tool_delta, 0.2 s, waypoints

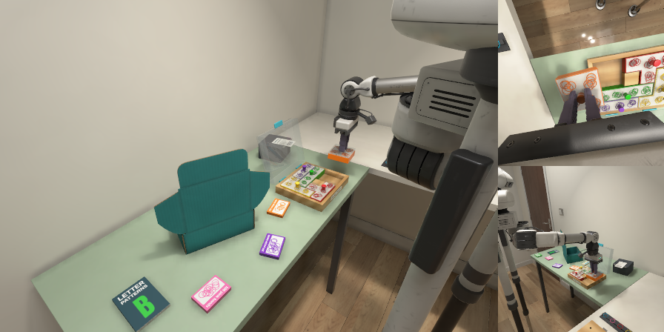R 345 469 939, 1 100 2, -59 2 -81, 15. Base. Camera 599, -1 50 87, 100 2 0

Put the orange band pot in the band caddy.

R495571507499500501485 B500500500
